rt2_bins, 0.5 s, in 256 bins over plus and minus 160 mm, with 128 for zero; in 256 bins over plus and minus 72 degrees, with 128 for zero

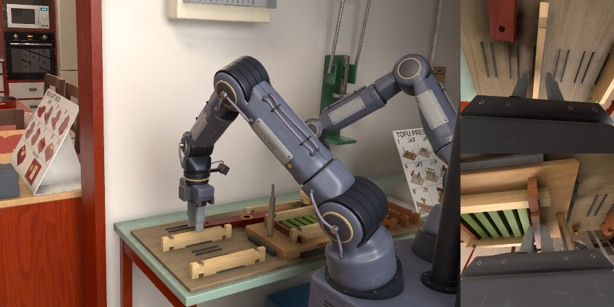R 420 -86 893, -38 0 -93, 0 -100 0, 11. L 515 301 868, -1 -1 -100, -100 1 1, 31. Base. Camera -591 919 1402, 81 -53 -25, -53 -84 5

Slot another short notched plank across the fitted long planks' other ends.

0 128 128 128 128 128 128 205 128 128 128 128 128 128 184 128 128 128
